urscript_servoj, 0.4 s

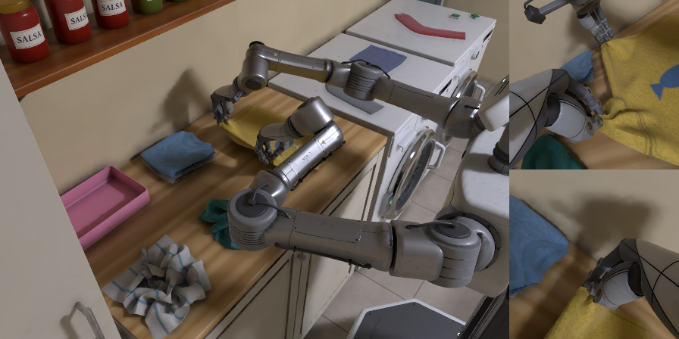R joints 85 28 -52 48 -129 72 -141, 855 -70 84, 5 0 -100, 100 -7 5, 0, tips 20 58 129, 26 63 136, 6 50 130, -11 54 132. L joints 82 40 -69 122 51 -100 98, 613 17 93, 5 1 -100, -100 -6 -5, 0, tips 19 -51 131, 27 -63 135, 6 -62 135, -11 -57 132. Torso joints 592. Base. Camera 128 864 915, 41 -63 -67, -84 -54 0
servoj([1.4867, 0.4943, -0.9084, 0.8343, -2.2551, 1.2563, -2.4662]) # right
rq_move(255) # right
set_thumb([0.020, 0.058, 0.129]) # right
set_index([0.026, 0.063, 0.136]) # right
set_middle([0.006, 0.050, 0.130]) # right
set_ring([-0.011, 0.054, 0.132]) # right
servoj([1.4367, 0.6986, -1.1960, 2.1348, 0.8987, -1.7413, 1.7020]) # left
rq_move(255) # left
set_thumb([0.019, -0.051, 0.131]) # left
set_index([0.027, -0.063, 0.135]) # left
set_middle([0.006, -0.062, 0.135]) # left
set_ring([-0.011, -0.057, 0.132]) # left
set_torso([0.592])
set_base([0.000, 0.000, 0.0000])

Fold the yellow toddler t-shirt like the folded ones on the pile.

set_thumb([0.022, 0.079, 0.116]) # right
set_index([0.021, 0.038, 0.124]) # right
servoj([1.4364, 0.6984, -1.1955, 2.1387, 0.8987, -1.7439, 1.7049]) # left
set_thumb([0.022, -0.078, 0.115]) # left
set_index([0.022, -0.041, 0.127]) # left
set_middle([0.006, -0.050, 0.130]) # left
set_ring([-0.011, -0.056, 0.131]) # left
set_base([0.000, 0.000, 0.0001])
